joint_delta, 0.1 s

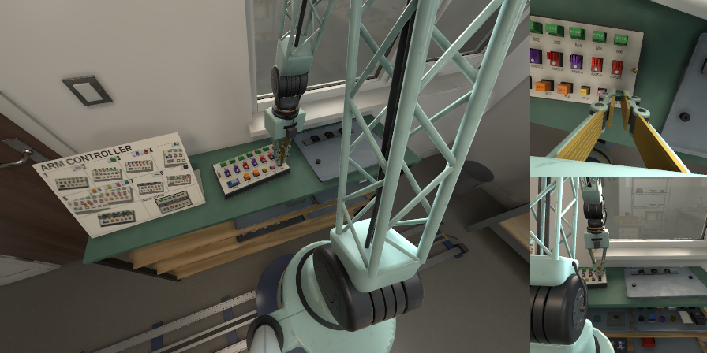R joints 4 24 139 0 17 -12, 517 -38 903, 0 0 -100, 14 -99 0, 13. Torso joints 76. Base. Camera 49 187 1495, 55 -18 -82, -31 -95 0

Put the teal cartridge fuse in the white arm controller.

R501504497504505495487 B500500500
